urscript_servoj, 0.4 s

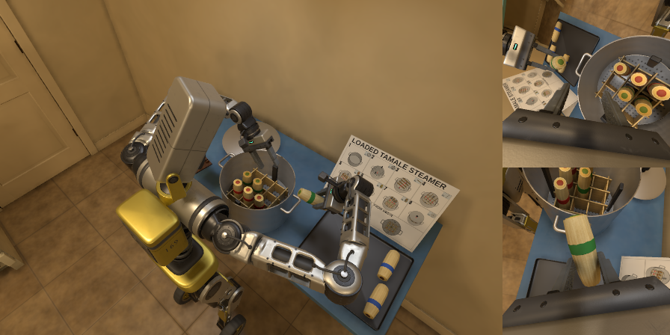R joints 116 77 -114 103 -55 78 86, 398 -297 224, 0 53 -85, 90 37 23, 41. L joints 101 22 -81 107 105 -62 -77, 361 -95 303, 0 -60 -80, -27 77 -58, 60. Torso joints 472. Base. Camera -181 -513 1109, 47 43 -77, 66 -75 -2
servoj([2.0272, 1.3485, -1.9832, 1.7977, -0.9535, 1.3600, 1.4979]) # right
rq_move(160) # right
servoj([1.7552, 0.3776, -1.4198, 1.8750, 1.8266, -1.0776, -1.3436]) # left
rq_move(117) # left
set_torso([0.472])
set_base([0.000, 0.000, 0.0000])

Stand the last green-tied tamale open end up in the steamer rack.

servoj([2.1419, 1.3342, -2.0152, 1.9737, -0.7590, 1.2063, 2.0171]) # right
rq_move(167) # right
servoj([1.7499, 0.3661, -1.3291, 1.8312, 1.8602, -1.0348, -1.6180]) # left
set_base([0.000, 0.000, -0.0002])
